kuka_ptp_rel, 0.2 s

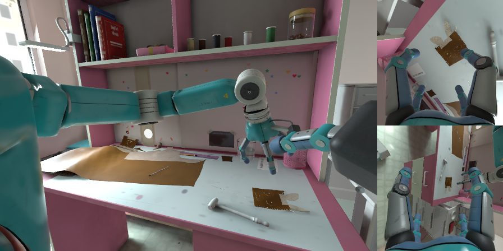R joints 56 29 -24 130 70 -89 70, 385 -21 240, 22 72 -66, 91 9 40, 126, tips 0 -73 123, 72 0 123, 0 72 123, -72 0 123. L joints 70 50 -50 88 -119 88 -80, 612 264 137, 39 5 -92, -55 -79 -27, 101, tips 0 57 123, 57 0 123, 0 -57 123, -58 0 123. Torso joints 321. Camera 217 -82 345, 40 89 -22, 91 -41 -4

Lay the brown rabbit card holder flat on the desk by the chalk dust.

END
